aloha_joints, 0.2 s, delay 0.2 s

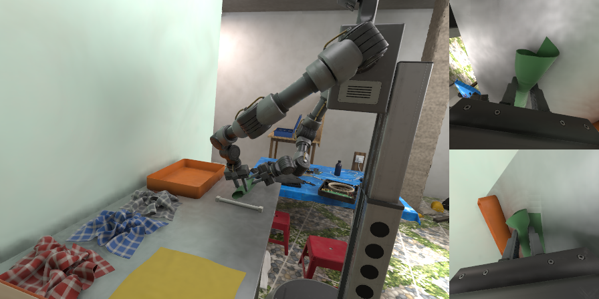R joints 25 17 -108 80 68 -51 -43, 442 -110 25, 83 3 -56, -56 -2 -83, 19. L joints 49 3 -75 45 -70 -10 35, 443 23 24, -28 -33 -90, 95 3 -31, 26. Torso joints 916. Base. Camera 143 1082 452, 35 -91 -21, -92 -38 8
[0.849, 0.061, -1.317, 0.790, -1.215, -0.175, 0.614, 0.24, 0.435, 0.302, -1.889, 1.405, 1.181, -0.894, -0.750, 0.18, 0.916, 0.000, 0.000, 0.000]

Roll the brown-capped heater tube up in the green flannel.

[0.849, 0.060, -1.318, 0.788, -1.215, -0.174, 0.613, 0.20, 0.435, 0.302, -1.889, 1.405, 1.181, -0.894, -0.750, 0.16, 0.916, 0.000, 0.000, 0.000]
